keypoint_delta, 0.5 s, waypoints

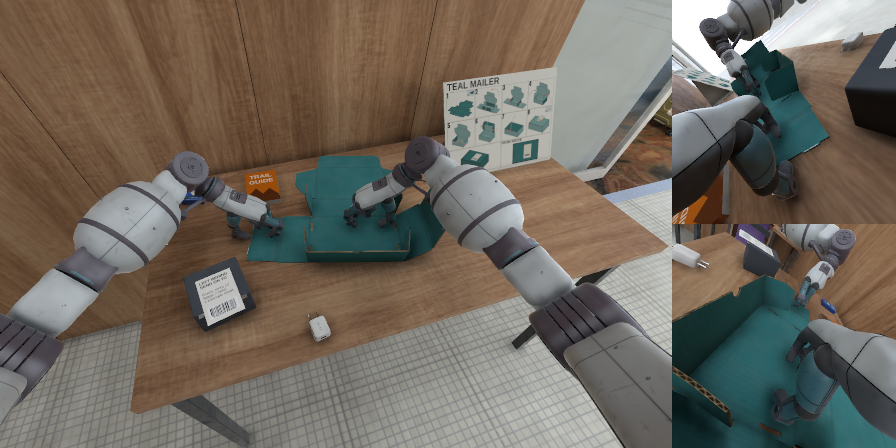R 91 640 586, -4 100 2, -100 -4 -1, 35, tips 22 20 140, 23 97 144, 9 54 93. L -213 650 549, 10 99 2, -99 10 0, 29, tips 24 -24 133, 24 -93 135, 8 -54 93. Base. Head 2 48. Camera 1451, 0 74 68, 100 0 0

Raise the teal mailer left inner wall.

R494519500516498499501501498t500500500i498515503m500500500 L516509502496500499505499499t500500501i500501500m500500500 B500500500
